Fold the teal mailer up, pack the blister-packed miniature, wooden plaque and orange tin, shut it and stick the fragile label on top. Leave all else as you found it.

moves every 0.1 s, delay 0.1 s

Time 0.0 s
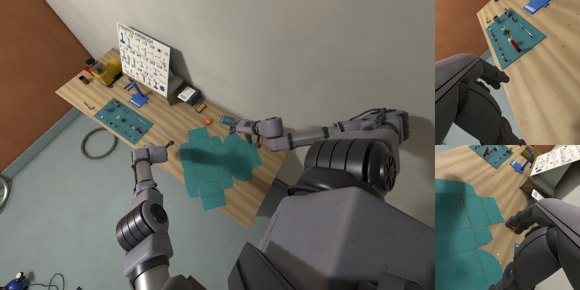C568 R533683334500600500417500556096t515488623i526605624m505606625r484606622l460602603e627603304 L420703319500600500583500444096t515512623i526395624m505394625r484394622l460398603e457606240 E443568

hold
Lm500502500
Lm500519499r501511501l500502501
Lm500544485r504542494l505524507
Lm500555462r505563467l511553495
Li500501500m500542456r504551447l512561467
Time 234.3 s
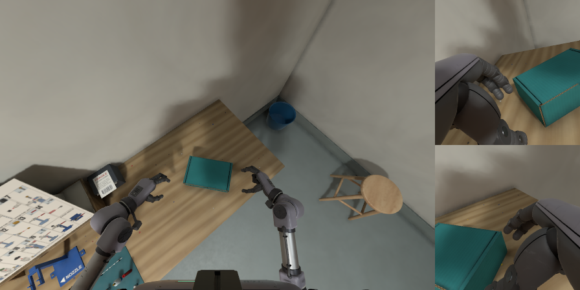C569 R534685277426567508507495600077t515501625i525592625m505593625r489540566l473538560e561645168 L439676267532594513462525411058t515489624i524417625m505417625r489460566l473462559e394620163 E500569

L480499497500511514500
L480499497500511514500
L480499498500511513500
L481499498500511513500
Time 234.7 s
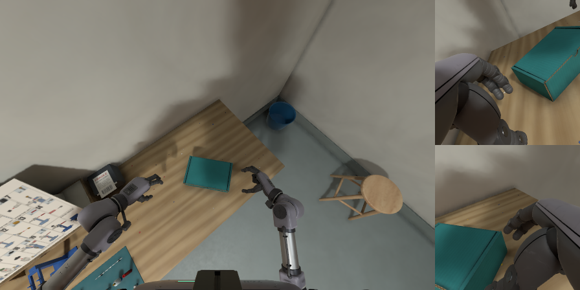C569 R534685277426567508507495600077t515501625i525592625m505593625r489540566l473538560e561645168 L430676266514599509443515419058t515489624i524417625m505417625r489460566l473462559e378607172 E500569

L483499498500510511500
L490500499500506507500
hold
hold
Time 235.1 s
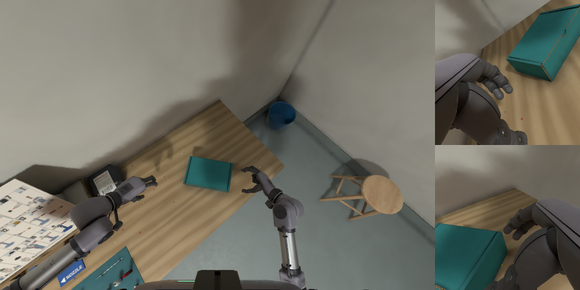C569 R534685277426567508507495600077t515501625i525592625m505593625r489540566l473538560e561645168 L426676265506599508436510424058t515489624i524417625m505417625r489460566l473462559e371598178 E500569

hold
L500499500
hold
B496503504
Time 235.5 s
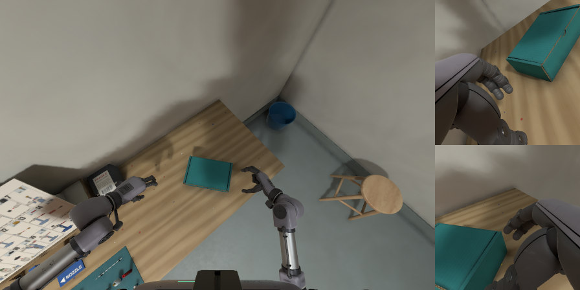C569 R534685277426567508507495600077t515501625i525592625m505593625r489540566l473538560e561645168 L426676265507599508437510423058t515489624i524417625m505417625r489460566l473462559e371598179 E500569

B487508514
B474516528
B463522540
B455527548
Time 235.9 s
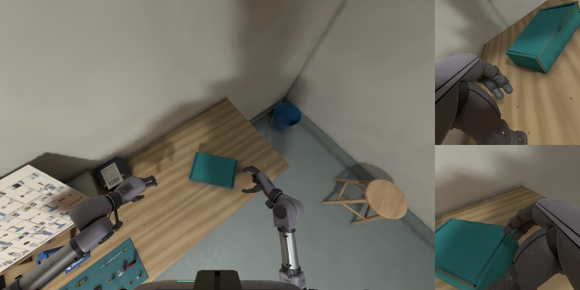C568 R527682274426567507505495600077t515501625i525592625m505593625r489540566l473538560e556642165 L420673261506599508438510423058t515489624i524417625m505417625r489460566l473462559e365596173 E500569

B449529554
B446531557
B447531557
B451528552
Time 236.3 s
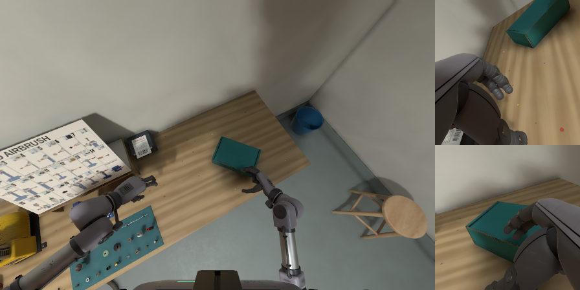C568 R520681270426567503499495600077t515501625i525592625m505593625r489540566l473538560e556642165 L414673250506599508442510419058t515489624i524417625m505417625r489460566l473462559e366595165 E500569

B460523543
B470518533
B482511521
B493506510
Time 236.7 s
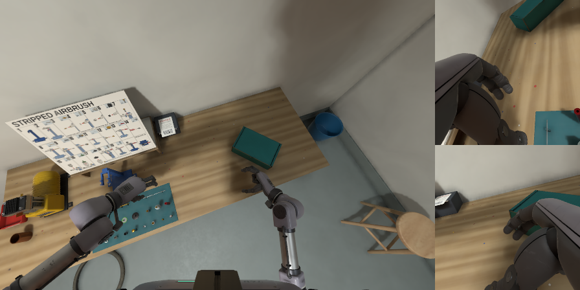C569 R531678274426567507506495600077t515501625i525592625m505593625r489540566l473538560e559638166 L423669261506599508437510423058t515489624i524417625m505417625r489460566l473462559e369592174 E500569

B500509509
B504521520
B505535535
B506548547
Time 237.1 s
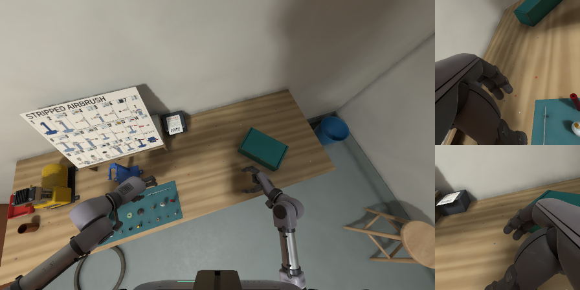C569 R526683278426567507505495600077t515501625i525592625m505593625r489540566l473538560e554643169 L418674264506599508438510422058t515489624i524417625m505417625r489460566l473462559e364596176 E500569

B506557555
B506561558
B506561560
B505555554
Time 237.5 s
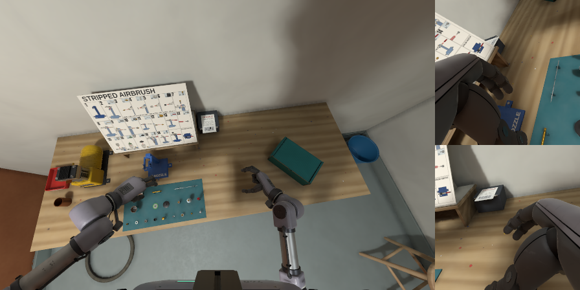C569 R516683279426567503500495600077t515501625i525592625m505593625r489540566l473538560e552644171 L409675261506599508441510420058t515489624i524417625m505417625r489460566l473462559e362597173 E500569

B505547546
B504534534
B503520521
hold
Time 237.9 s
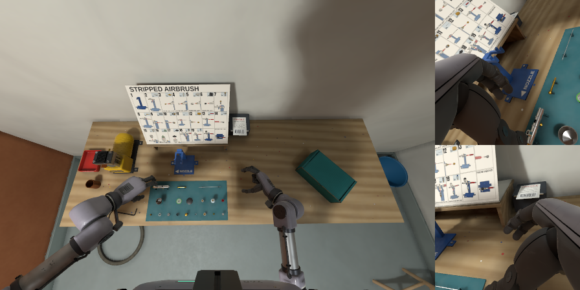C569 R527684277426567508506495600077t515501625i525592625m505593625r489540566l473538560e555644169 L420675264507599508437510423058t515489624i524417625m505417625r489460566l473462559e365597177 E500569

hold
hold
hold
L499500500
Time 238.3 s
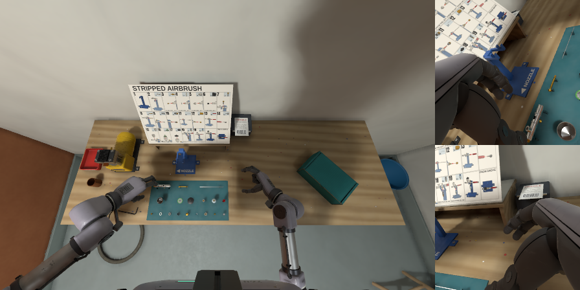C568 R534681281426567509507495600077t515501625i525592625m505593625r489540566l473538560e560641172 L427672270507599508436510424058t515489624i524417625m505417625r489460566l473462559e371594184 E500569

hold
hold
R500502510506500497500i500499500
R501503519511501493500t500503500i500496500m500496500
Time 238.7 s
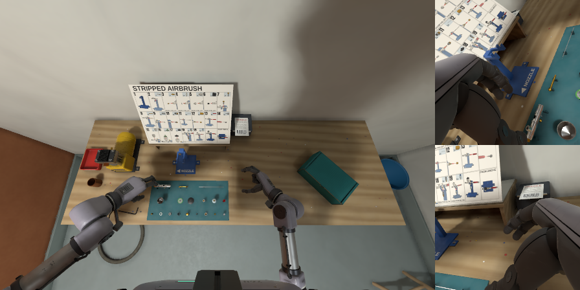C568 R535681284428568513507489599077t515501625i525592625m505593625r489540566l473538560e560641173 L427672270507599508436510424058t515489624i524417625m505417625r489460566l473462559e371594184 E500569

R502503524513501492500t500504500i500495500m500495500
R502504524514501492500t500504500i500495500m500495500
R502504524514500492500t500504500i500495500m500495500
R501504523514500492500t500504500i500495500m500495500
